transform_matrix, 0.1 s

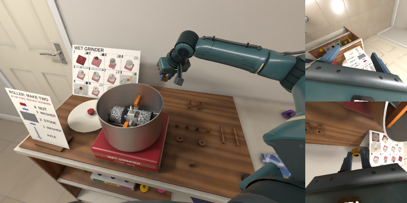R 558 -334 1097, 54 -3 -84, 15 99 6, 25. L 408 342 1216, 43 11 -90, 85 30 44, 96. Base. Camera 104 -39 1431, 67 -34 -66, -46 -89 0
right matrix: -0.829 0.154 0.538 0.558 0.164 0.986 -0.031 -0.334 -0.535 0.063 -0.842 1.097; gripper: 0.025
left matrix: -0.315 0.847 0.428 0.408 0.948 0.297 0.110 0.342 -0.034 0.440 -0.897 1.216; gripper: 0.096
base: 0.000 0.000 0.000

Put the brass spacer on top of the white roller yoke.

right matrix: -0.830 -0.021 0.558 0.538 0.016 0.998 0.062 -0.280 -0.558 0.060 -0.828 1.122; gripper: 0.002
left matrix: -0.315 0.847 0.428 0.408 0.949 0.297 0.109 0.342 -0.034 0.440 -0.897 1.216
